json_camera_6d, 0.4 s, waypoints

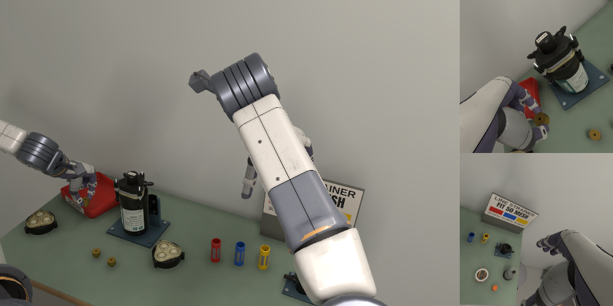R 67 41 716, -6 85 52, 67 -35 66, 96, tips 15 -12 123, 21 106 124, 4 106 125, -13 107 122, -28 104 102. L -389 122 1134, -6 86 51, -42 44 -79, 7, tips 17 -31 124, 17 -62 125, 7 -45 63, -10 -43 56, -22 -42 51. Camera 875, 6 -85 -52
{"right": {"position": [0.067, 0.041, 0.716], "rotation": [-0.743, -0.383, 0.549, 0.667, -0.352, 0.657], "gripper": 0.096, "thumb": [0.015, -0.012, 0.123], "index": [0.021, 0.106, 0.124], "middle": [0.004, 0.106, 0.125], "ring": [-0.013, 0.107, 0.122], "little": [-0.028, 0.104, 0.102]}, "left": {"position": [-0.389, 0.122, 1.134], "rotation": [0.905, 0.267, -0.331, -0.420, 0.442, -0.792], "gripper": 0.007, "thumb": [0.017, -0.031, 0.124], "index": [0.017, -0.062, 0.125], "middle": [0.007, -0.045, 0.063], "ring": [-0.010, -0.043, 0.056], "little": [-0.022, -0.042, 0.051]}}

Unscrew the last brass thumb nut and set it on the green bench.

{"right": {"position": [0.067, 0.042, 0.716], "rotation": [-0.743, -0.383, 0.549, 0.667, -0.351, 0.657], "gripper": 0.096, "thumb": [0.015, -0.012, 0.123], "index": [0.021, 0.106, 0.124], "middle": [0.004, 0.106, 0.125], "ring": [-0.013, 0.107, 0.122], "little": [-0.028, 0.104, 0.102]}, "left": {"position": [-0.408, 0.209, 1.179], "rotation": [0.622, 0.435, -0.652, -0.781, 0.279, -0.559], "gripper": 0.000, "thumb": [0.019, -0.048, 0.119], "index": [0.019, -0.045, 0.119], "middle": [0.007, -0.045, 0.063], "ring": [-0.010, -0.043, 0.056], "little": [-0.021, -0.042, 0.051]}}
